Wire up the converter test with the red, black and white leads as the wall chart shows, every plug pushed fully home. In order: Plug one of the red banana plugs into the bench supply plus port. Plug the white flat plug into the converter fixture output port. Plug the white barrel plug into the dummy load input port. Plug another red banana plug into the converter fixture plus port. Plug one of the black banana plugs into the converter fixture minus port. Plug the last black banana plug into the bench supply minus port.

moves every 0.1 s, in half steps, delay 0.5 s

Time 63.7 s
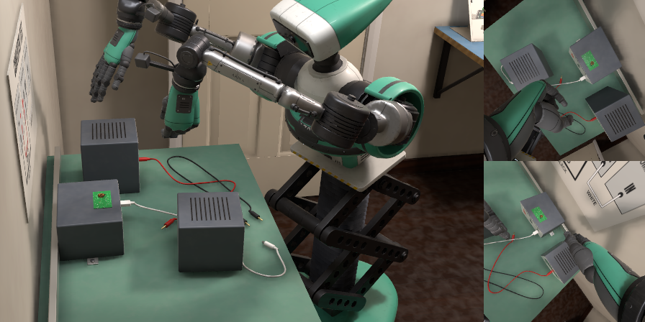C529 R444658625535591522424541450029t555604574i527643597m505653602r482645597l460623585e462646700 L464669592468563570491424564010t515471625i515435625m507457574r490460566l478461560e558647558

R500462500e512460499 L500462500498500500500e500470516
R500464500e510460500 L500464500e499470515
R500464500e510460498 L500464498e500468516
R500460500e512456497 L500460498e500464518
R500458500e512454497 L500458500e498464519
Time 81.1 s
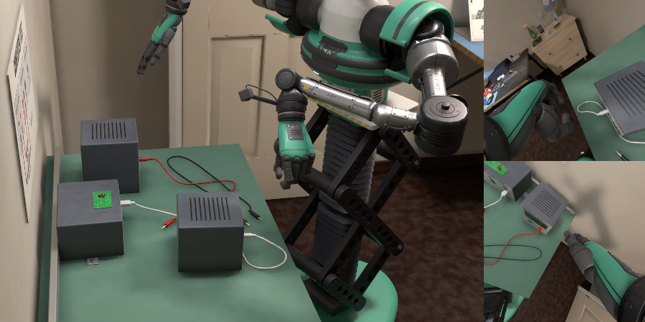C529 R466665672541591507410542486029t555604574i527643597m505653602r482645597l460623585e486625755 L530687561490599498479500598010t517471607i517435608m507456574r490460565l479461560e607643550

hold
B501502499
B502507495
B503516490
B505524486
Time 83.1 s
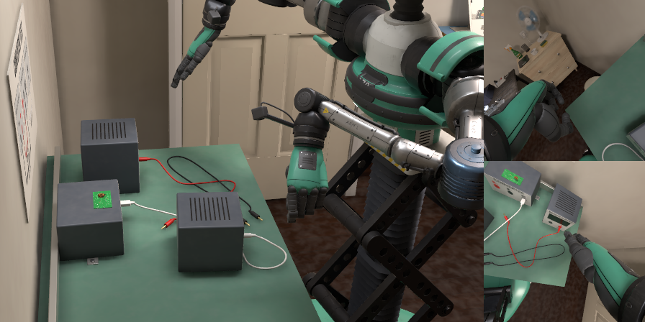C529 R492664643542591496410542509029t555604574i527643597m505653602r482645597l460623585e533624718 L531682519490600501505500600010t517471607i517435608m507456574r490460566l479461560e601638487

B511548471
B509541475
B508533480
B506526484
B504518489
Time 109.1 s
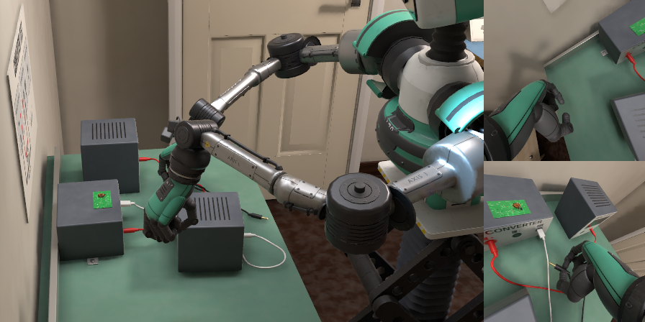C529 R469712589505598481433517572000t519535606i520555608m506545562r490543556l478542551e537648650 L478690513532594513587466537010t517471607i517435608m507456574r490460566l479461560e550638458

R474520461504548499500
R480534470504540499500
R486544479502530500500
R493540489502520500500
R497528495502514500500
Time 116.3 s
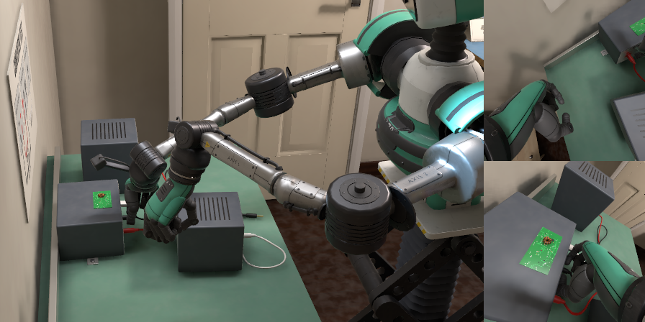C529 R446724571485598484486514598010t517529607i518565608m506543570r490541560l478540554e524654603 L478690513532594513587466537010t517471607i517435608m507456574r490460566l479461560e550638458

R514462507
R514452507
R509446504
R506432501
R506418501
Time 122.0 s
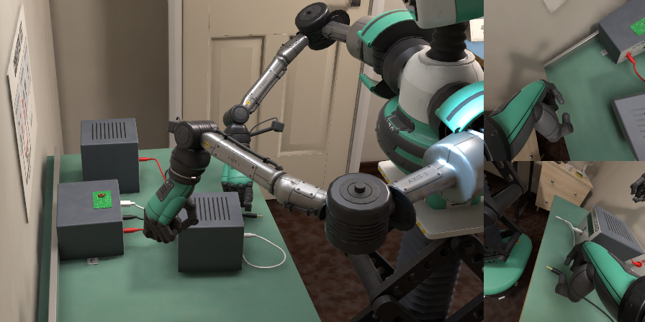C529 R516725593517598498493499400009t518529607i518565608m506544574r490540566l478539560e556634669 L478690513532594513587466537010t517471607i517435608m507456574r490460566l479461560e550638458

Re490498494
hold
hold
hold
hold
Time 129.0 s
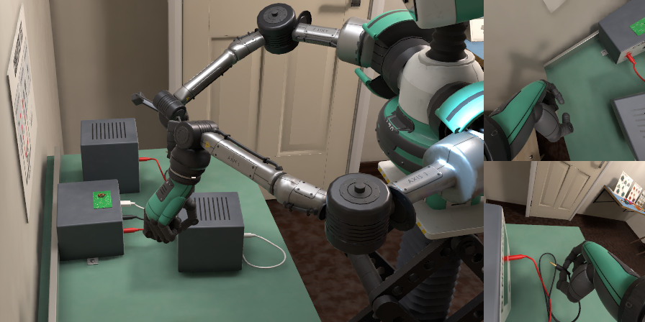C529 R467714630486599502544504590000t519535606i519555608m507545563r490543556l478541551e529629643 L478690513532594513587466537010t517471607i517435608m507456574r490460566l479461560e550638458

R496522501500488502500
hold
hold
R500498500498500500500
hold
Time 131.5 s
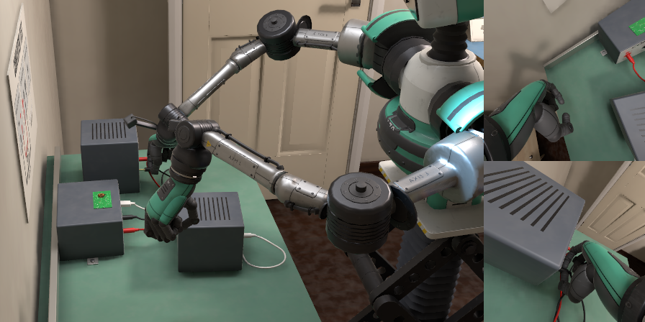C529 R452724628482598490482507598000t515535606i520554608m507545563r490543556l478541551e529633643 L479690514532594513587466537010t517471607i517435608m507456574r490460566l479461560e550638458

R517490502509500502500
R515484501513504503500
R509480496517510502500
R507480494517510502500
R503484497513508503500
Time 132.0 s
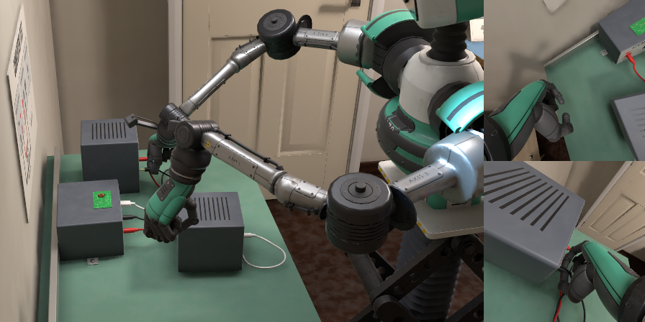C529 R452724627482598489481508598000t516535606i520554608m507545563r490543556l478541551e530633644 L479690513532594513587466537010t517471607i517435608m507456574r490460566l479461560e550638458

R501488498509506502500
R502492500506506501500
R502494500
R502498500502500500500
hold
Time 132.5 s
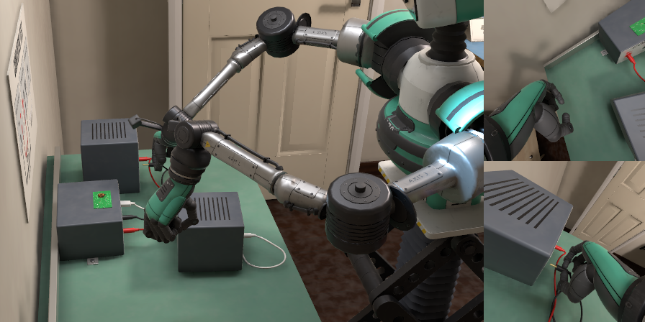C529 R455720628479598502485495599000t517535606i520554608m507545563r490543556l478541551e529631643 L478690513532594513587466537010t517471607i517435608m507456574r490460566l479461560e550638458

hold
R500502500504500499500
R500506500508500500500
R498512500512502499500
R499514502516502498500
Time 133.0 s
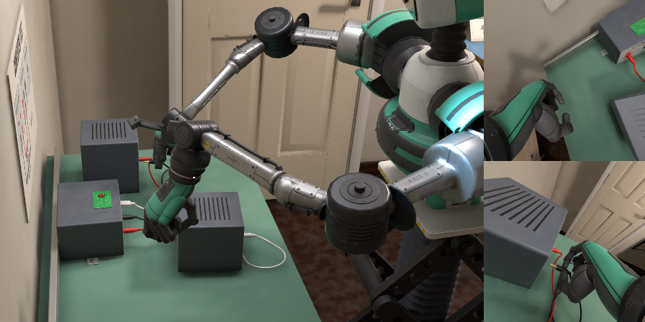C529 R455718628479597507489490599000t517535606i520554608m507545563r490543556l478541551e528631641 L478690513532594513587466537010t517471607i517435608m507456574r490460566l479461560e550638458

R500516502520502499500
R500514500520502499500
R500514500518500498500
R500512502514500499500
R500508502510500500500e499520488
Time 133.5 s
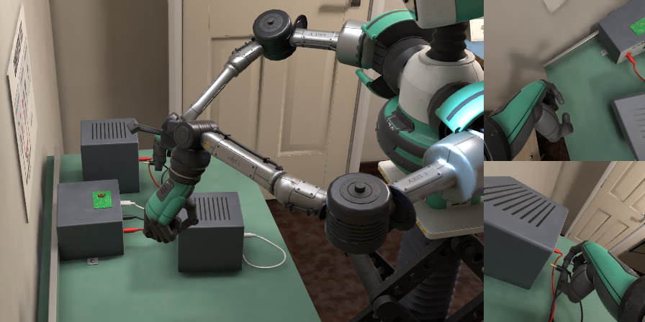C529 R455720628479597513489485598000t517535606i520554608m507545563r490543556l478541551e527632638 L478690513532594513587466537010t517471607i517435608m507456574r490460566l479461560e550638458

R500504502506500501500e501520496
hold
hold
hold
R493500498
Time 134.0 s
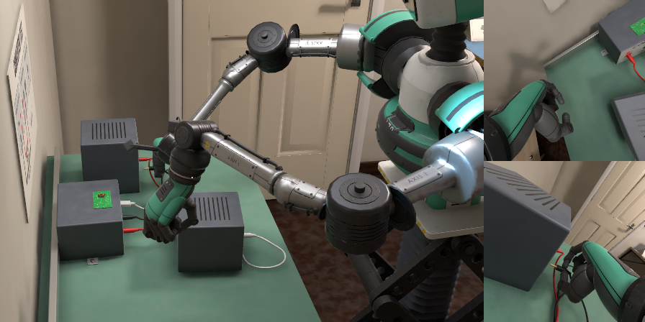C529 R455724629481594529490469595000t517535606i520554608m507545563r490543556l478541551e524637630 L478690513532594513587466537010t517471607i517435608m507456574r490460566l479461560e550638458

R489502497
R487502497
R489500499
R491498496502502500500
R491498496502504500500
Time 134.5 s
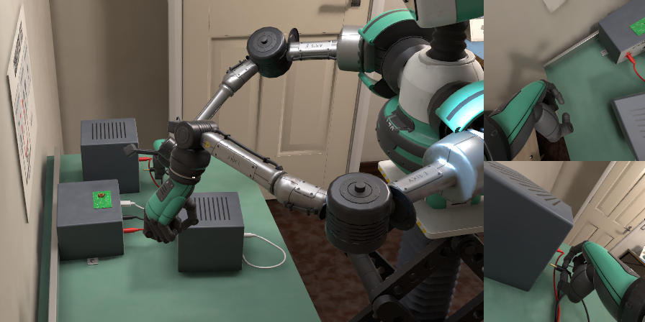C529 R455724629481593531490466594000t517535606i520554608m507545563r490543556l478541551e524639630 L478690513532594513587466537010t517471607i517435608m507456574r490460566l479461560e550638458

R491498496500504498500
R493498496500504498500
hold
hold
hold
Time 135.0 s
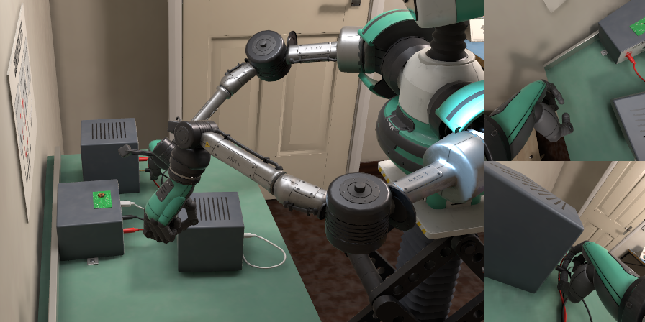C529 R452725629481593532490466594000t517535606i520554608m507545563r490543556l478541551e523641626 L478690513532594513587466537010t517471607i517435608m507456574r490460566l479461560e550638458

R491498498500500498500t503515493i502486491m500500501r500500501l500500501
R486498495501500496500t504521487i503480485
R486498493t505522486i504480484
R486500495i505479484m500500499r500500499l501500500
R484502494
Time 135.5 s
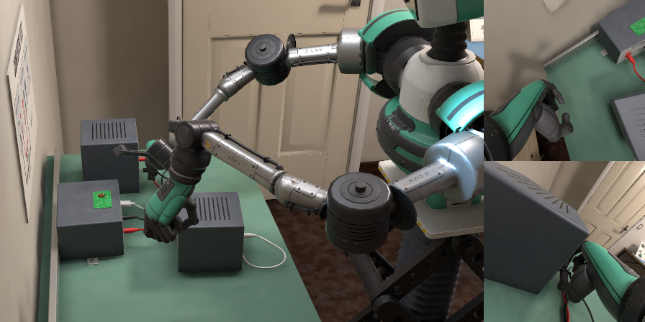C529 R451724628483593533493466594000t517535606i520554608m507545563r490543556l478541551e523642624 L479690513532594513587466537010t517471607i517435608m507456574r490460566l479461560e550638458

R482502494t505521487r500501499
R481500497
R481498498
R485498499
R487496499
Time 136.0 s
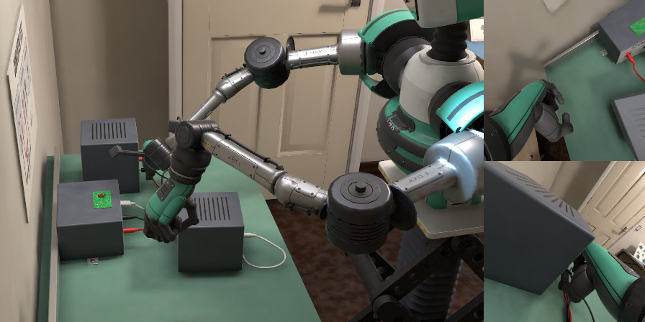C529 R449724628485593533493465594000t515536605i519555609m507545564r490543557l478541552e522643621 L479690513532594513587466537010t517471607i517435608m507456574r490460566l479461560e550638458

R487496497
R486498493
hold
R488500493
R493500496
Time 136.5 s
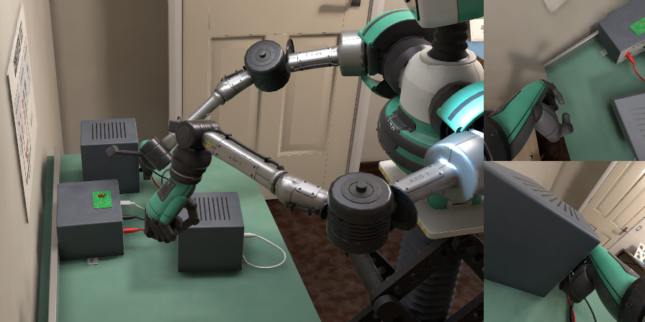C529 R447724628485593533493466594000t514536605i519555609m507545563r490543556l478542551e522644619 L479690513531594513587466537010t517471607i517435608m507456574r490460566l479461560e550638458

R498498499
R498498500
hold
hold
hold
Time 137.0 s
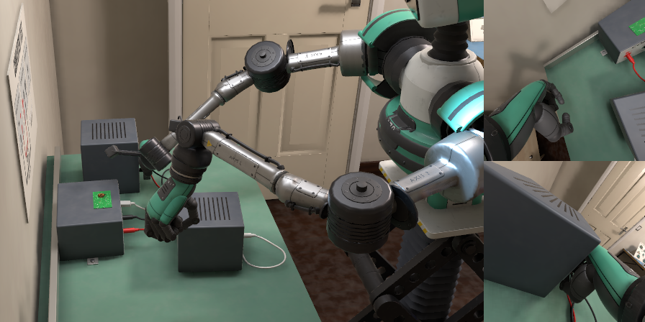C529 R447724628485593533493465594000t513537605i519555609m507545563r490543556l478542551e522644618 L479690513531594513587466537010t517471607i517435608m507456574r490460566l479461560e550638458

Rt505516490i504483488
R498500499t501506497i501494496
R500500498t500499500i500501500
R500500500
Rt500498500i500501500
R502498500t500497500i500502500
R509482496t501494500i499507499m500500502r500499501l500499501
R517464494t502492501i499510499m500499506r500500503l500499504
R524458498t503496501i499507499r500499504l500499503
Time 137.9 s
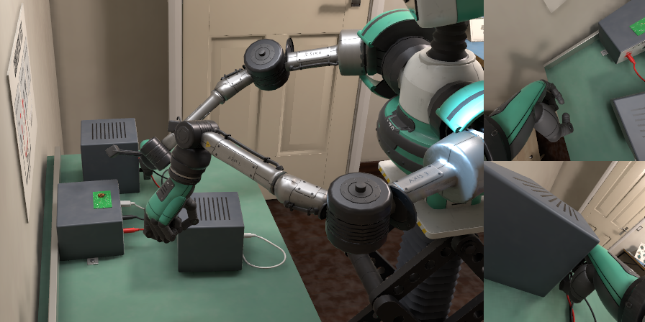C529 R447724628484593533492466594000t514536605i518556609m507545563r490543556l478542551e522643620 L479690513532594513587466537010t517471607i517435608m507456574r490460566l479461560e550638458

R530460505m500500506r500497505l501499506
R533450510500500498500t502501500i500499500m500500506r500497504
R535436510r500498504
R533422508l500500502
R531414509m500500502r500500502
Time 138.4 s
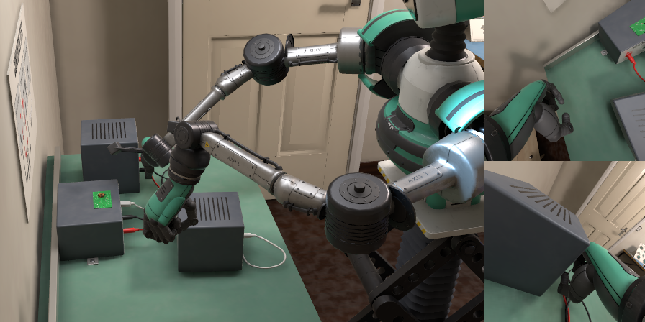C529 R449720627484593533492466594009t514530606i518563608m507544565r490543557l478541552e522640623 L478690513532594513586466537010t517471607i517435608m507456574r490460566l479461560e550638458

R529410507r500500502
R529412507
R527424508
R527442508
R527466508
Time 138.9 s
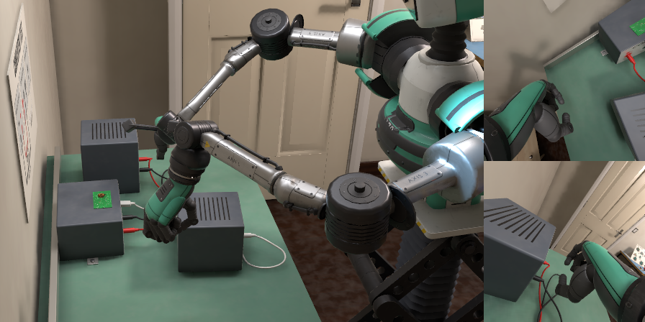C529 R458705629484593533492466594011t517528606i517565608m507544573r490540564l479540558e525628636 L478690513532594513586466537010t517471607i517435608m507456574r490460566l479461560e550638458

R526486506
R516498504500500500500
hold
hold
hold
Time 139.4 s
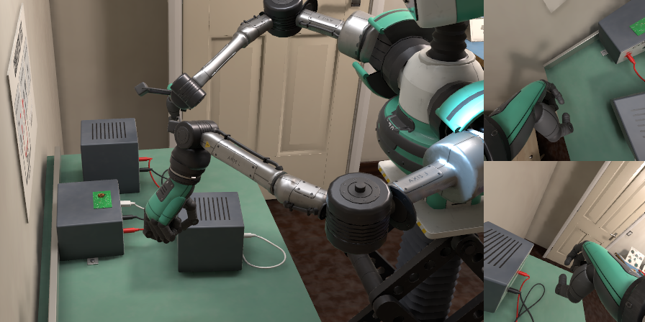C529 R466684631485593533492466594010t517529606i517565608m507543574r490540566l478540559e532618647 L478690513532594513587466537010t517471607i517435608m507456574r490460566l479461560e550638458

hold
hold
hold
hold
hold
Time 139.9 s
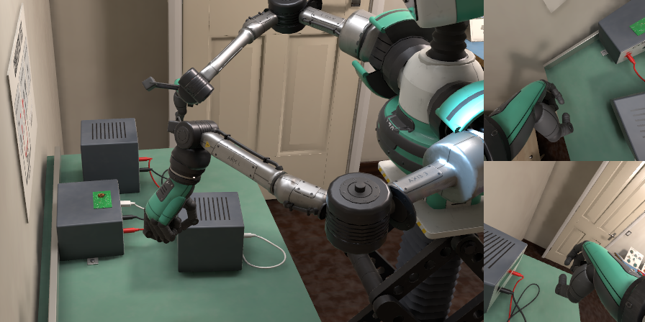C529 R469682632485593533492466594010t517529606i517565608m507543574r490540566l478540559e534618650 L478690513532594513587466537010t517471607i517435608m507456574r490460566l479461560e550638458

hold
hold
hold
hold
hold
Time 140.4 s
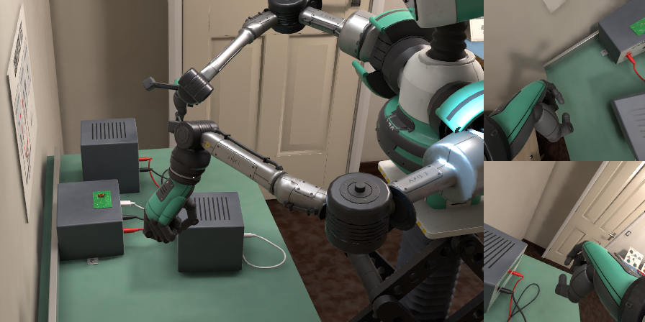C529 R469682632485593533492466594010t517529606i517565608m507543574r490540566l478540559e534618650 L478690513532594513587466537010t517471607i517435608m507456574r490460566l479461560e550638458

hold
hold
hold
hold
hold
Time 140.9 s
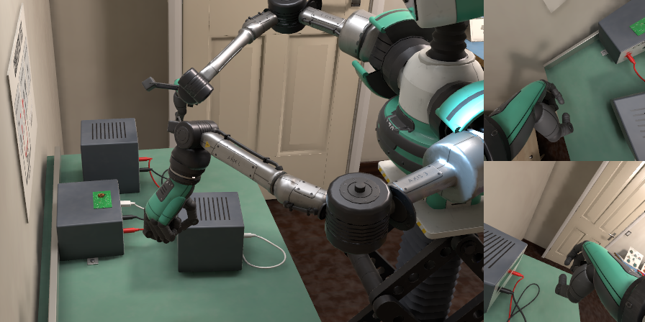C529 R469682632485593533492466594010t517529606i517565608m507543574r490540566l478540559e534618650 L478690513532594513587466537010t517471607i517435608m507456574r490460566l479461560e550638458

done
